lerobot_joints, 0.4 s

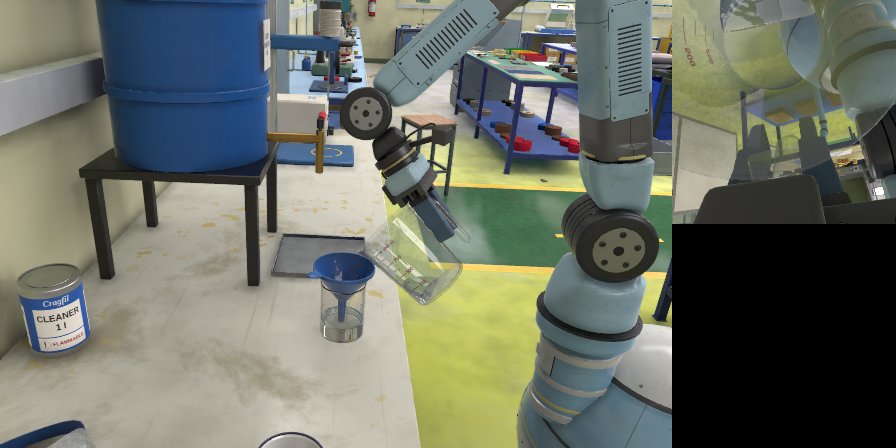R joints 7 7 15 127 15 83 20, 472 99 243, -61 21 -76, -32 -95 0, 25. Camera 636 909 586, 2 -92 -39, -100 -3 3
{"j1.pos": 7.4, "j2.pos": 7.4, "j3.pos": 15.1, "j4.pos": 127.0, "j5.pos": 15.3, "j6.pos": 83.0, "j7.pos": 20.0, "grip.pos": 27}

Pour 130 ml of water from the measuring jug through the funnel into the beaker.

{"j1.pos": 7.4, "j2.pos": 7.3, "j3.pos": 15.1, "j4.pos": 127.0, "j5.pos": 15.3, "j6.pos": 83.0, "j7.pos": 20.0, "grip.pos": 0}
